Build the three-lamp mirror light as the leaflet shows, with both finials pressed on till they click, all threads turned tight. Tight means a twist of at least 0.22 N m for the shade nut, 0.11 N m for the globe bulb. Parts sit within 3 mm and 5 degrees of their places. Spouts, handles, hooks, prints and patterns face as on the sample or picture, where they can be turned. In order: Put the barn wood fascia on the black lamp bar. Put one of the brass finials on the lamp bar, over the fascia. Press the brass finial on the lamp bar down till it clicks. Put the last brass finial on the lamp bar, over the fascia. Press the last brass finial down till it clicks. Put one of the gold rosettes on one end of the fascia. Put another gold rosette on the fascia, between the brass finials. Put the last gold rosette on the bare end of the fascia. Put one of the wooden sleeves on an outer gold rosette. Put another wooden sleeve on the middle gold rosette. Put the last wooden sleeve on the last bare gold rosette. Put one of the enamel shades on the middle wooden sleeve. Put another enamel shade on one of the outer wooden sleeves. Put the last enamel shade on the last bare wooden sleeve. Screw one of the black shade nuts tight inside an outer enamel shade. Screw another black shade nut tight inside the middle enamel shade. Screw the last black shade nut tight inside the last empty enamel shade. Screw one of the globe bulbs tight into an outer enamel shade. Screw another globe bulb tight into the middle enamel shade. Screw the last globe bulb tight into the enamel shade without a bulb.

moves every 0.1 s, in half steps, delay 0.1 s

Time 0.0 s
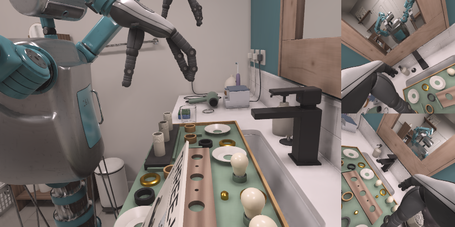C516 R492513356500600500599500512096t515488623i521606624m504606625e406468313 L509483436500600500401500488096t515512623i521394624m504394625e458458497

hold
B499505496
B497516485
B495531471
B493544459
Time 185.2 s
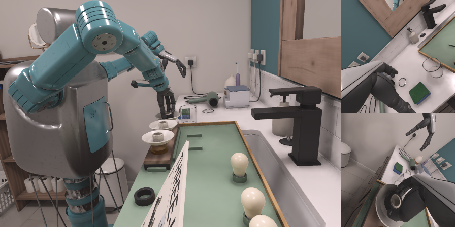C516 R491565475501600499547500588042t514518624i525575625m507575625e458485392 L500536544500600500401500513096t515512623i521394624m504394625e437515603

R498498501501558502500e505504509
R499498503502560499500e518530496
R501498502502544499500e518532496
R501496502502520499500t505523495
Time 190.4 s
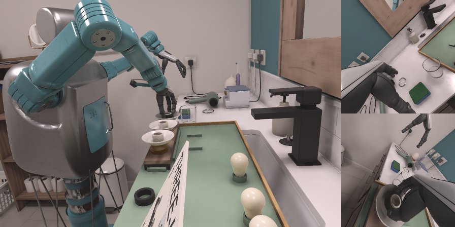C516 R491565475500600499555500584042t515518624i524575625m506575626e457483393 L500536544500600500401500513096t515512623i521394624m504394625e437515603

R501498502502560499500e515524502
R503498501503546501500
R501498502500524500500
hold
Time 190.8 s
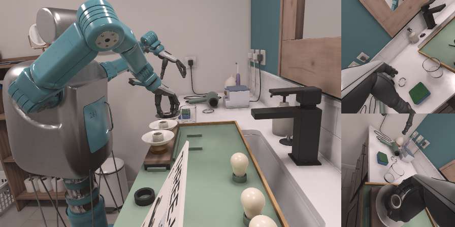C516 R491565475500600500580500559042t514518624i524575625m506575626e459484396 L500536544500600500401500513096t515512623i521394624m504394625e437515603

Rt504523495
Rt504522495i498489498m501489497
R501498502503496501500t502511499i499495500m500495499
R501498502502492499500t499500500i501500500m499500500
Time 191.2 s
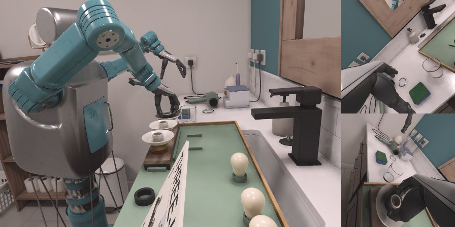C516 R491565475501600499581500559043t515517624i524575625m506575626e459484397 L500536544500600500401500513096t515512623i521394624m504394625e437515603

R500498500500484500500t499499500i500501500m500501500
R500498500500476500500t499499500i500502500m500502500
R500500500498462501500t500499500i500502500m500502500
R500502500498448501500t500498500i500503500m500503500
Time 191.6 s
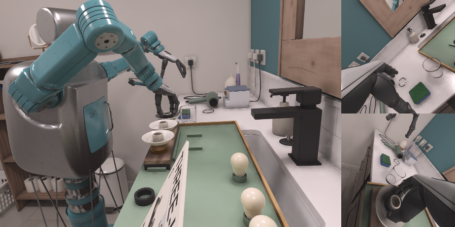C516 R491565475501600500572500570047t514514625i524577626m506577626e458484394 L500536544500600500401500513096t515512623i521394624m504394625e437515603

R500500500500440500500t500496500i500505500m500506500
R501500502502434499500m501505500e526586454
R502500499500432500500t501498500e534622456
R502502496500428500500e531632474
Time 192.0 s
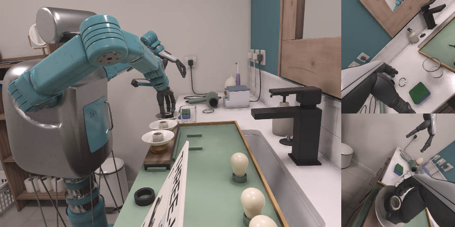C516 R491565476500600500535500594056t514511625i524582626m506582626e461493388 L500536544500600500401500513096t515512623i521394624m504394625e437515603

R502502499499416498500e528618507
R500500500499404498500
R498500501500398500500
R500502500500398500500
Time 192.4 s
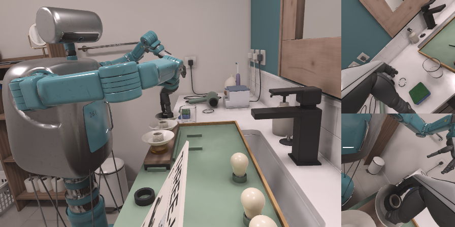C516 R491565475500600500473500596056t515511625i524582626m506583626e467517388 L500536544500600500401500513096t515512623i521394624m504394625e437515603

R500502500499398498500e521512595
R500500500498398497500
R500500500496398498500e507484611
R500500500496398498500
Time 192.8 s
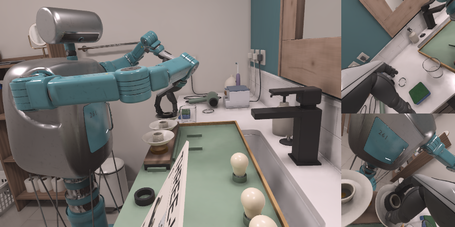C516 R491565475500600501415499552056t515511625i524582626m506583626e471522407 L500536544500600500401500513096t515512623i521394624m504394625e437515603

R500500500498398497500e491472607
R500500500498404497500e486468596
R502498499496420498500e480458578
R502500499496440498500e482460555
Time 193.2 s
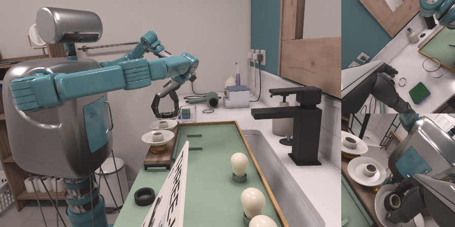C516 R490565475500600501401500483056t515511625i524582626m506583626e470517428 L500536544500600500401500513096t515512623i521394624m504394625e437515603

R503498498498468497500
R502500499
hold
R500500500500500500500
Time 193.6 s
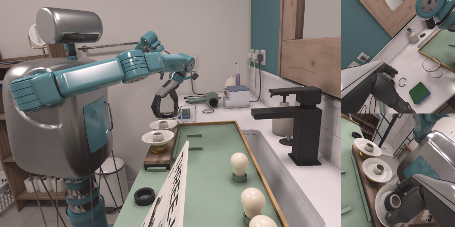C516 R491565475500600500407500464056t515511625i524582626m506583626e468512435 L500536544500600500401500513096t515512623i521394624m504394625e437515603

R500500500
hold
Rt500504500i500496500m500495500
R501500502500506500500t500506500i500495500m500494500
R501500502500512500500i500495500m500494500
R500500500500518500500t500505500i500495500m500494500e505510485
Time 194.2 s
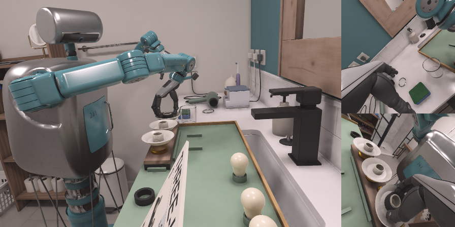C516 R491565475500600500406500466048t515515625i524578626m506578626e468513435 L500536544500600500401500513096t515512623i521394624m504394625e437515603

R500500500500530500500t500504500i500499500m500499500
R500500500500554500500t500504499i499497499m500497498e512514455
R500502500500574500500t501513498i499493499m500493498
R502500499502590499500t502520496i498489498m500489497
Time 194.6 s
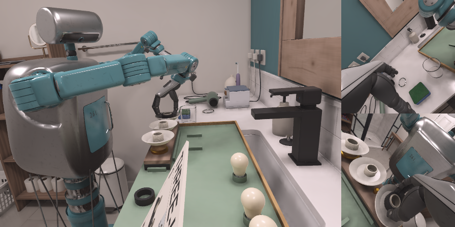C516 R491565475501600500400501496045t515517624i524577625m506577625e469515430 L500536544500600500401500513096t515512623i521394624m504394625e437515603

R502500499502598499500t502521495i498489498m500489497
R500500500500600500500t503522495i498487498m499488497
R500500500501602502500
R500498500503602501500
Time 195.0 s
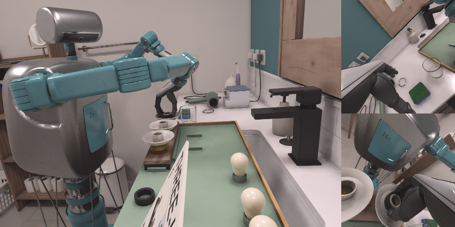C516 R491565475501600499422501562042t515518624i524576625m506575625e471516409 L500536544500600500401500513096t515512623i521394624m504394625e437515603

R500498500502602499500m500489497
R500500500502600499500e473456422
R500498500503598501500
R500498500503588501500
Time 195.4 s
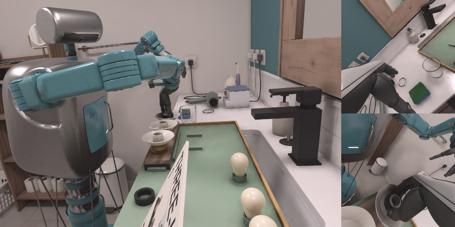C516 R491565475501600499484501599042t515518624i524575625m506575625e467511390 L500536544500600500401500513096t515512623i521394624m504394625e437515603

R500498500503578501500e470408497
R501498502501572502500
R499498503501566502500
R498498501500562500500t501523495i499488498e473420547
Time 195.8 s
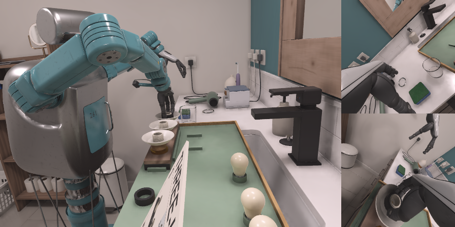C516 R491565475501600499540500592042t515518624i524575625m506575625e461493388 L500536544500600500401500513096t515512623i521394624m504394625e437515603

R498498501500560500500e487460532
R501498502502562499500e505500511
R501498502502556499500
R501498502502536499500e509510506
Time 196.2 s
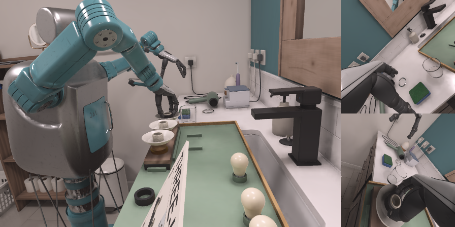C516 R491565475501600500575500566042t514518624i524575625m506575625e458483395 L500536544500600500401500513096t515512623i521394624m504394625e437515603

R501498502
hold
hold
hold
Rt504522495i498489498m500490497
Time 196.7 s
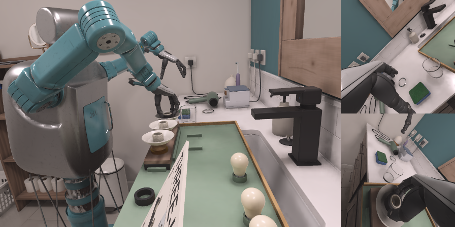C516 R491565475501600500581499558042t513518624i524575625m506575625e459485396 L500536544500600500401500513096t515512623i521394624m504394625e437515603

R501498502500496500500t502510499i499495499m500495499
R501498502500490500500t499500500i501500500m500501500
R500498500500480500500t499499500i500501500
R500498500500470500500t499499500i500502500m500502500
R500500500498454501500t500499500i500503500m500502500
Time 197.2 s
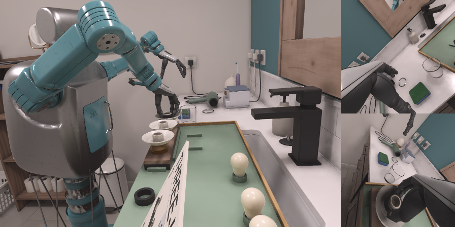C516 R491565475501600500576500564046t514515625i525576626m506576626e459485394 L500536544500600500401500513096t515512623i521394624m504394625e437515603

R500502500498442501500t500498500i500503500m500503500
R500502500500434500500t501495500i500506500m500505500e516558462
R500500500502432499500t501496500i499504500e527604453 Le498500501
R502500499500430500500t501498500e532630464
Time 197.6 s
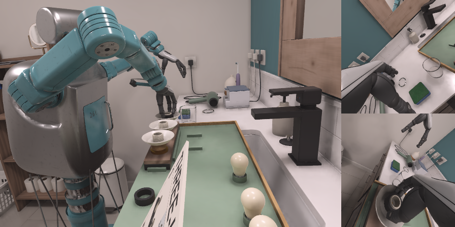C516 R491565475501600499546500589052t514513625i525580626m506580626e460491389 L500536544500600500401500513096t515512623i521394624m504394625e437515603

R501502497498420501500
R500502500498408501500
R501500502500400500500
R500500500502398499500
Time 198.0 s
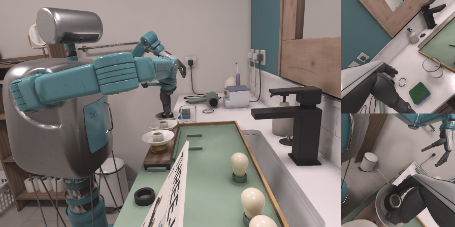C516 R491565475500600499490501599056t515511625i524582625m506582626e467514387 L500536544500600500401500513096t515512623i521394624m504394625e437515603

R500500500501398497500
R500502500499400498500m501500500
R498502501497400499500e511496609
R500502500496400498500e503480611
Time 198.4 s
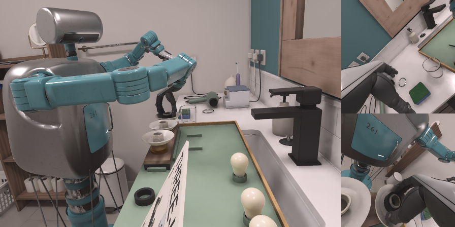C516 R491565475500600501425499567057t515511625i524582625m506582626e471522404 L500536544500600500401500513096t515512623i521394624m504394625e437515603

R500500500498398497500e494472609
R502500499498400497500
R502498499496414498500e481472584
R502500499496430498500e479456565
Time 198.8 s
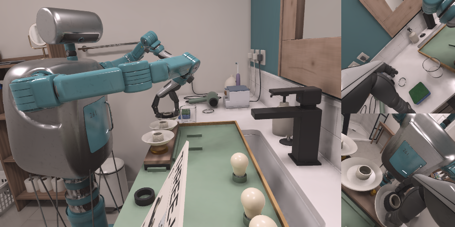C516 R491565475500600501400500499057t515511625i524582625m507582626e470519426 L500536544500600500401500513096t515512623i521394624m504394625e437515603

R503498498498456497500
hold
hold
hold
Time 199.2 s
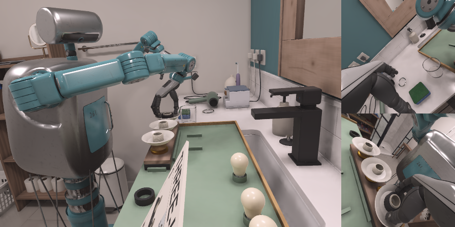C516 R491565475500600500406500466057t515511625i524582625m507582626e468513435 L500536544500600500401500513096t515512623i521394624m504394625e437515603

R500500500499504498500t500502500i500498500m500498500
R500500500499510498500t500505500i500495500m500495500
R500500500500518500500m500495500
R500500500500528500500t500505500i500495500m500494500
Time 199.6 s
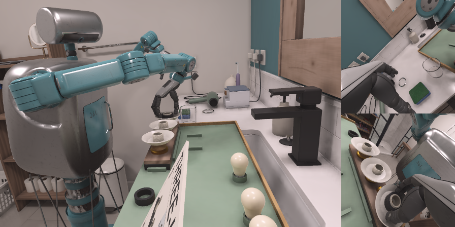C516 R491565475501600500405501469053t515512625i524580626m507580626e468513434 L500536544500600500401500513096t515512623i521394624m504394625e437515603

R500500500500548500500t500504500i500495500m499500500
R500502500500570500500t500504500i500500499e514516435
R500502500503588501500t500501500i500499500m500498500
R502500499503596501500t501509499i499495500m500494499
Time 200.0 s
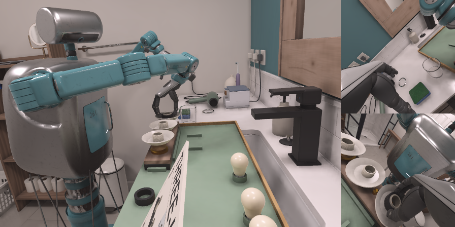C516 R491565475501600499400501503046t515516625i524577625m506578626e470515426 L500536544500600500401500513096t515512623i521394624m504394625e437515603

R500500500500600500500t502517497i499490499m500490498
R500500500500600500500t503523495i499488498m500488496e493490394
R500498500503600501500
R500498500503600501500t503523495i498487498m500488497e477464409
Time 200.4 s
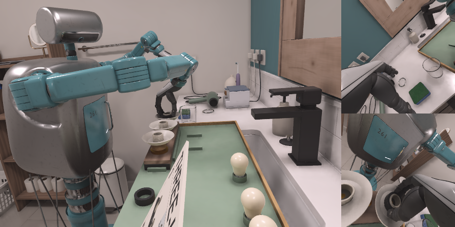C516 R491565475501600499427501568043t514518625i524576626m506576625e471515404 L500536544500600500401500513096t515512623i521394624m504394625e437515603

R500498500502600499500
R500498500502598499500
R500498500503590501500e469418472 Le499500498
R500498500503580501500
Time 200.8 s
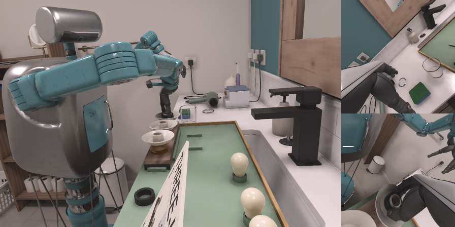C516 R491565475501600499490501600043t515518625i524575626m507575626e465505388 L500536544500600500401500513096t515512623i521394624m504394625e436514603

R499498503503570501500
R499498503501554502500e464400553
R499498503501542502500
R499498503500538500500
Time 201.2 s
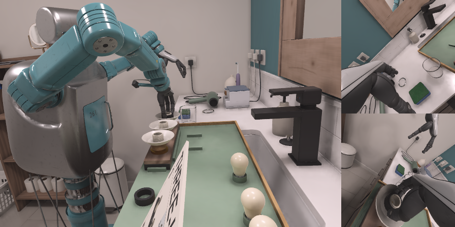C516 R491565475500600500540500592043t514518625i524575626m506575626e458484393 L500536544500600500401500513096t515512623i521394624m504394625e436514603

R501498502502538499500t504522495i499489498m499489497e451420591
R500498500500540500500t504524494i498488497m499488496e459444575
R498500501501546502500e491490520
R499498503502552499500e520524476
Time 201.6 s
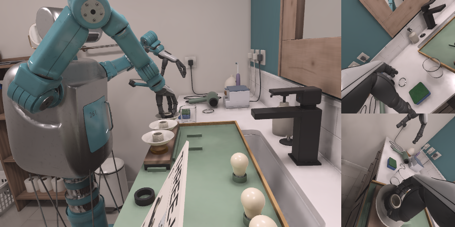C516 R491565475501600499563500577042t514518624i524575626m506575626e449469410 L500536544500600500401500513096t515512623i521394624m504394625e436514603

R501496502502538499500e523528472
R501496502502518499500
hold
hold
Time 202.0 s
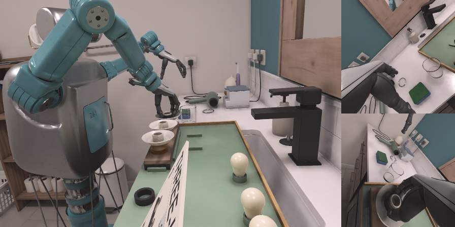C516 R491565475501600500581500559042t515518624i524575625m505575625e452472406 L500536544500600500401500513096t515512623i521394624m504394625e437515603

R501496502500496500500t503519496i499490498m501491497
R501496502500490500500t501507499i500496499m500496499e505508485
R501496502500480500500t499500500i500501500m500501500e511518472
R498498501500470500500t499499500e514524466
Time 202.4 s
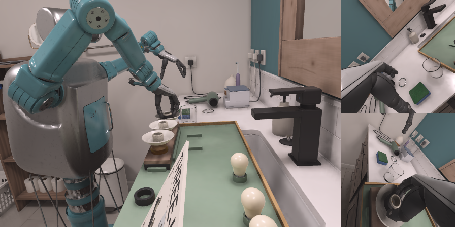C516 R491565475501600500579500561043t515517624i524575625m506575625e453473405 L500536544500600500401500513096t515512623i521394624m504394625e437515603

R498498501500458500500t500499500i500502500m500502500e517532459
R500500500500448500500t500499500i500503500m500503500e526554447
R502502499500440500500t500496500i500505500m500505500e534584430
R502502499500436500500t500495500m500505500e540614431
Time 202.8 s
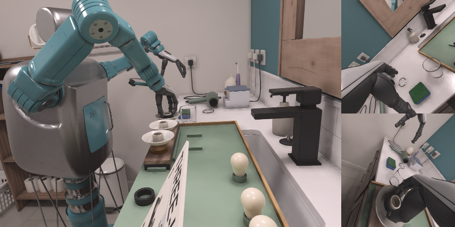C516 R491565475500600500558500581048t515514624i524578625m505577626e456481396 L500536544500600500401500513096t515512623i521394624m504394625e436514603

R500502500500434500500t500497500i500503500m501503500e537628449
R500500500499430498500t500499500e533630473
R501502497499414498500e530624503
R501502497498400501500t500501500
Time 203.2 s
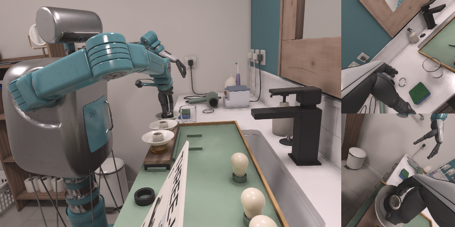C516 R491565475500600500515500599057t515510624i524582625m506582626e464506385 L500536544500600500401500513096t515512623i521394624m504394625e436514603

R500500500500392500500
R499500503499390498500
R499502503499390498500e519510608
R499502503499390498500
